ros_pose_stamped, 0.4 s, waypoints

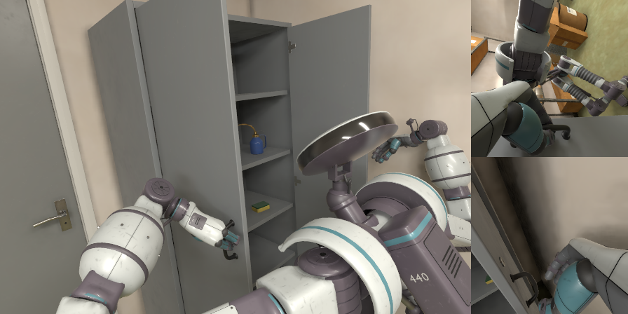R 347 -721 1094, 51 48 -72, 69 -72 1, 38, tips 21 29 153, 30 87 154, 5 88 154. L 416 208 1047, 10 -68 -73, 99 15 0, 0, tips 19 -50 151, 26 -62 154, 7 -60 151. Camera -149 645 1480, 73 -64 -24, -68 -73 -9
right_pose: {position: {x: 0.3473, y: -0.7206, z: 1.0936}, orientation: {x: -0.861, y: -0.345, z: -0.349, w: 0.137}}
right_gripper: {position: 0.0382}
right_thumb: {thumb_x: 0.0213, thumb_y: 0.0287, thumb_z: 0.1532}
right_index: {index_x: 0.0298, index_y: 0.0869, index_z: 0.1543}
right_middle: {middle_x: 0.0055, middle_y: 0.0878, middle_z: 0.1540}
left_pose: {position: {x: 0.4160, y: 0.2084, z: 1.0466}, orientation: {x: 0.608, y: 0.704, z: -0.239, w: 0.279}}
left_gripper: {position: 0.0000}
left_thumb: {thumb_x: 0.0188, thumb_y: -0.0504, thumb_z: 0.1513}
left_index: {index_x: 0.0257, index_y: -0.0624, index_z: 0.1542}
left_middle: {middle_x: 0.0065, middle_y: -0.0603, middle_z: 0.1512}

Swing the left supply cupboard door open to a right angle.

right_pose: {position: {x: 0.3467, y: -0.7208, z: 1.0938}, orientation: {x: -0.861, y: -0.345, z: -0.349, w: 0.136}}
right_gripper: {position: 0.0379}
right_thumb: {thumb_x: 0.0212, thumb_y: 0.0292, thumb_z: 0.1532}
right_index: {index_x: 0.0298, index_y: 0.0870, index_z: 0.1540}
right_middle: {middle_x: 0.0054, middle_y: 0.0878, middle_z: 0.1541}
left_pose: {position: {x: 0.4155, y: 0.2181, z: 1.0462}, orientation: {x: 0.612, y: 0.702, z: -0.237, w: 0.275}}
left_thumb: {thumb_x: 0.0239, thumb_y: -0.0729, thumb_z: 0.1419}
left_index: {index_x: 0.0291, index_y: -0.0438, index_z: 0.1462}
left_middle: {middle_x: 0.0067, middle_y: -0.0581, middle_z: 0.1501}
